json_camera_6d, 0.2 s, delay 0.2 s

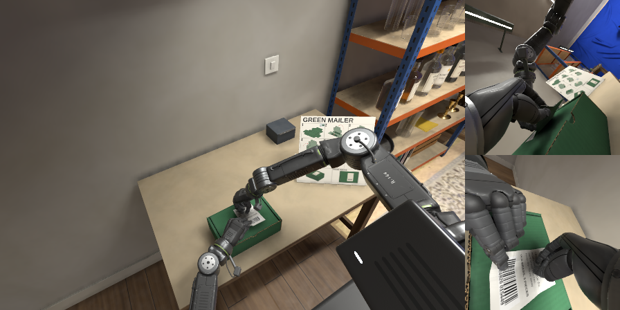R 46 213 945, 20 75 64, -92 -8 39, 4, tips 13 30 105, 18 47 105, 3 48 105, -11 49 102, -23 50 92. L 59 247 884, 54 -7 84, -27 93 25, 0, tips 13 -35 104, 14 -44 105, 5 -38 53, -9 -36 47, -18 -35 43. Base. Camera 1672, -8 -73 -68
{"right": {"position": [0.046, 0.213, 0.945], "rotation": [-0.340, 0.660, -0.669, -0.919, -0.083, 0.385], "gripper": 0.004, "thumb": [0.013, 0.030, 0.105], "index": [0.018, 0.047, 0.105], "middle": [0.003, 0.048, 0.105], "ring": [-0.011, 0.049, 0.102], "little": [-0.023, 0.050, 0.092]}, "left": {"position": [0.059, 0.247, 0.884], "rotation": [0.798, 0.361, -0.483, -0.271, 0.930, 0.248], "gripper": 0.000, "thumb": [0.013, -0.035, 0.104], "index": [0.014, -0.044, 0.105], "middle": [0.005, -0.038, 0.053], "ring": [-0.009, -0.036, 0.047], "little": [-0.018, -0.035, 0.043]}, "base": [0.000, 0.000, 0.000]}

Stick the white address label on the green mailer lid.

{"right": {"position": [0.046, 0.214, 0.946], "rotation": [-0.340, 0.661, -0.669, -0.919, -0.081, 0.387], "gripper": 0.006, "thumb": [0.013, 0.031, 0.104], "index": [0.018, 0.050, 0.106], "middle": [0.003, 0.048, 0.105], "ring": [-0.011, 0.049, 0.102], "little": [-0.023, 0.050, 0.092]}, "left": {"position": [0.060, 0.242, 0.883], "rotation": [0.798, 0.360, -0.483, -0.269, 0.930, 0.249], "gripper": 0.000, "thumb": [0.013, -0.034, 0.104], "index": [0.014, -0.045, 0.105], "middle": [0.005, -0.038, 0.053], "ring": [-0.009, -0.035, 0.047], "little": [-0.018, -0.035, 0.043]}, "base": [0.000, 0.000, 0.000]}
